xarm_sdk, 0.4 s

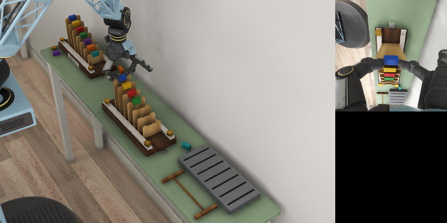R 579 16 191, 0 0 -100, 100 7 0, 31, tips 0 -28 157, 30 118 163, 0 26 159, -30 118 162. Base. Camera -60 -1420 1284, 40 66 -63, 86 -51 0
arm.set_servo_cartesian([579.0, 16.3, 190.6, 179.7, 0.0, 93.9])
arm.set_gripper_position(171)
arm.move_thumb(0.0, -28.4, 157.2)
arm.move_index(30.3, 117.7, 162.9)
arm.move_middle(0.0, 25.6, 159.5)
arm.move_ring(-30.3, 118.4, 162.4)
base.move(0.0, 0.0, 0.0)

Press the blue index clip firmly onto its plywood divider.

arm.set_servo_cartesian([578.5, 15.5, 177.2, 179.9, -0.1, 93.9])
arm.set_gripper_position(87)
arm.move_thumb(0.0, -25.9, 156.7)
arm.move_index(30.3, 118.1, 162.4)
arm.move_middle(0.0, 21.3, 158.3)
arm.move_ring(-30.3, 117.9, 162.8)
